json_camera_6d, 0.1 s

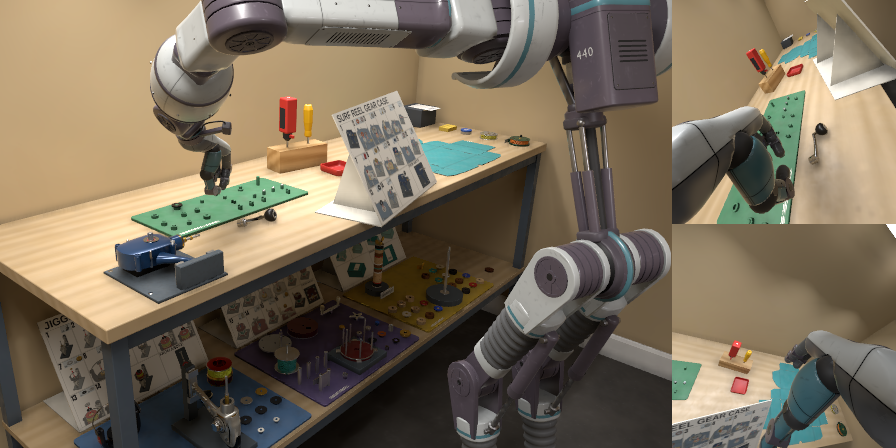R 165 -631 1653, -3 93 37, -43 -35 83, 119, tips 21 -14 152, 30 130 154, 6 130 155. L -277 -76 1492, 2 92 38, -17 38 -91, 5, tips 24 -40 133, 27 -76 135, 9 -54 93. Base. Camera 584, 3 -93 -37
{"right": {"position": [0.165, -0.631, 1.653], "rotation": [-0.900, 0.134, -0.415, -0.435, -0.347, 0.831], "gripper": 0.119, "thumb": [0.021, -0.014, 0.152], "index": [0.030, 0.130, 0.154], "middle": [0.006, 0.130, 0.155]}, "left": {"position": [-0.277, -0.076, 1.492], "rotation": [0.985, 0.047, -0.165, -0.170, 0.382, -0.908], "gripper": 0.005, "thumb": [0.024, -0.040, 0.133], "index": [0.027, -0.076, 0.135], "middle": [0.009, -0.054, 0.093]}, "base": [0.000, 0.000, 0.000]}

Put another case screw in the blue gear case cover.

{"right": {"position": [0.165, -0.631, 1.653], "rotation": [-0.900, 0.133, -0.415, -0.435, -0.347, 0.831], "gripper": 0.119, "thumb": [0.021, -0.014, 0.152], "index": [0.030, 0.130, 0.154], "middle": [0.006, 0.130, 0.155]}, "left": {"position": [-0.264, -0.088, 1.541], "rotation": [0.985, 0.058, -0.160, -0.170, 0.385, -0.907], "gripper": 0.005, "thumb": [0.024, -0.039, 0.133], "index": [0.027, -0.076, 0.135], "middle": [0.009, -0.054, 0.093]}, "base": [0.000, 0.000, 0.000]}
